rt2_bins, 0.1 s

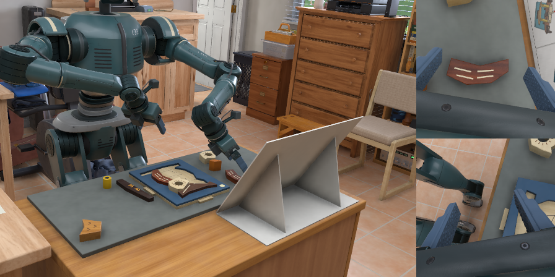R 315 5 148, -29 58 -76, 90 44 0, 73. L 551 175 73, 20 56 -80, 94 -33 1, 110. Base. Camera 1456 -781 633, -69 63 -35, 65 76 7

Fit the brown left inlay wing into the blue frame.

0 128 128 128 128 128 128 85 128 131 127 130 127 132 0 128 128 128
